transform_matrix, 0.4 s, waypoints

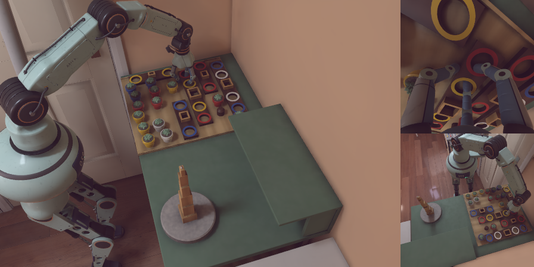R 498 370 23, 0 1 -100, 98 18 0, 32, tips 0 -25 147, 20 11 147, -21 12 147. Base. Camera 473 -899 1130, 4 65 -76, 99 -11 -4
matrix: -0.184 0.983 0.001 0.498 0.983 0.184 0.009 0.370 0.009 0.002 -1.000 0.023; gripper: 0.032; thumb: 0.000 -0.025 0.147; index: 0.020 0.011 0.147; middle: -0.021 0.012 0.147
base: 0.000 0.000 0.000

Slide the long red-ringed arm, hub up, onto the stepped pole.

matrix: -0.185 0.983 0.000 0.498 0.983 0.185 0.010 0.370 0.010 0.002 -1.000 0.020; gripper: 0.009; thumb: 0.000 0.008 0.129; index: -0.017 -0.010 0.118; middle: 0.016 -0.009 0.119
